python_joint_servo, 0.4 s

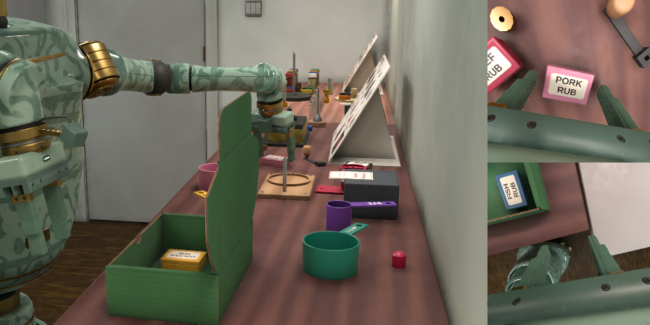R joints 120 60 -104 133 118 -95 84, 419 -225 124, 20 5 -98, 30 -95 2, 56. L joints 130 109 -117 81 102 -100 89, 275 740 30, 2 20 -98, 99 -11 0, 89. Torso joints 271. Base. Camera 1069 -853 438, -47 85 -24, 87 49 0
right.servo_j([2.096, 1.048, -1.816, 2.316, 2.054, -1.662, 1.457])
right.gripper.move(0.056)
left.servo_j([2.269, 1.903, -2.042, 1.409, 1.773, -1.753, 1.562])
left.gripper.move(0.089)
torso.move(0.271)
base.move(0.000, 0.000, 0.000)

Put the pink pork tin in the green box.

right.servo_j([2.097, 1.050, -1.815, 2.315, 2.054, -1.663, 1.455])
left.servo_j([2.261, 1.907, -2.078, 1.409, 1.748, -1.685, 1.544])
left.gripper.move(0.056)
